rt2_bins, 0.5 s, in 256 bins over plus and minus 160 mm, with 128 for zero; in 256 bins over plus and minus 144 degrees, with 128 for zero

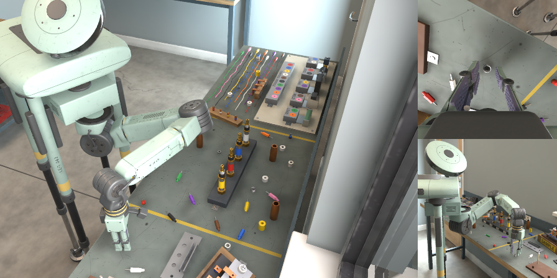R 556 -128 883, 0 0 -100, -76 65 0, 34. Base. Camera 1235 -385 1854, -57 51 -64, 66 75 0

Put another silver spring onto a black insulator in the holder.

0 128 128 120 128 128 128 227 128 128 128
